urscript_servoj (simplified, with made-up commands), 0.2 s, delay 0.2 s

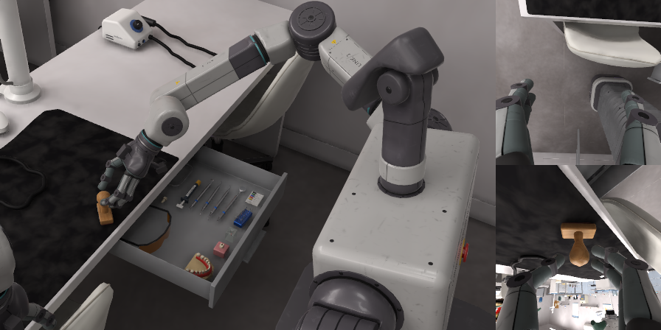R joints -60 146 51 88 -65 22 79, 690 -50 189, 40 48 -78, -77 64 0, 40, tips 0 -29 146, 12 27 147, -12 27 147. L joints 0 103 29 103 -75 101 -71, 475 435 396, 0 0 -100, 0 -100 0, 126, tips 0 75 145, 12 -74 147, -12 -74 147. Torso joints 159. Camera 110 656 1097, 25 -71 -66, -90 -42 11
right: servoj([-1.0446, 2.5554, 0.8816, 1.5343, -1.1429, 0.3897, 1.3770])
right: rq_move(175)
right: set_thumb([0.000, -0.029, 0.146])
right: set_index([0.012, 0.027, 0.147])
right: set_middle([-0.012, 0.027, 0.147])
left: servoj([0.0032, 1.7911, 0.4999, 1.7978, -1.3011, 1.7620, -1.2375])
left: rq_move(0)
left: set_thumb([0.000, 0.075, 0.145])
left: set_index([0.012, -0.074, 0.147])
left: set_middle([-0.012, -0.074, 0.147])
set_torso([0.159])

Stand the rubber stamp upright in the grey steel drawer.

right: servoj([-1.0562, 2.5578, 0.8902, 1.5275, -1.1565, 0.3903, 1.3847])
right: rq_move(208)
right: set_thumb([0.000, -0.021, 0.146])
right: set_index([0.012, 0.018, 0.147])
right: set_middle([-0.012, 0.018, 0.147])
